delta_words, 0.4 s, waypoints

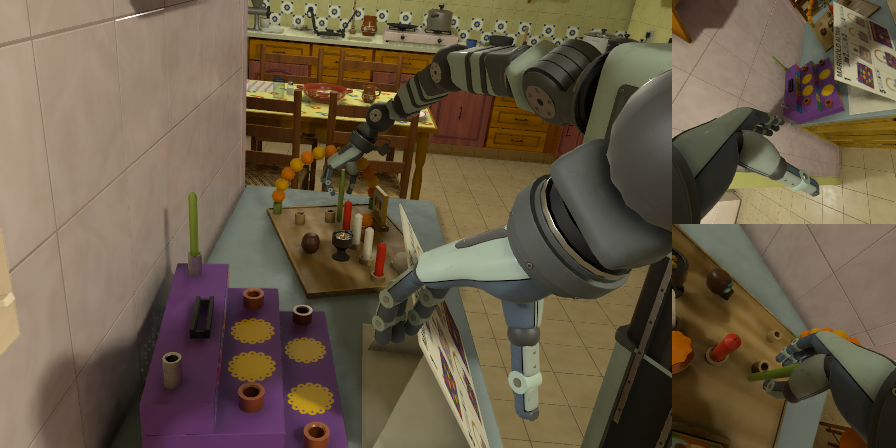R 53 519 1340, 9 100 0, -99 9 -8, 28, tips 13 19 104, 18 59 105, 3 61 105, -11 62 102. L 103 236 315, 0 100 0, 65 0 -76, 81, tips 13 10 103, 18 -89 104, 3 -89 105, -11 -90 102. Base. Camera 614, 3 41 91, 100 -8 0

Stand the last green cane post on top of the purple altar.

R down 2 tipaway 0 open 3t500498501i500501500m500501501 L right 0 tipaway 0 B500500500
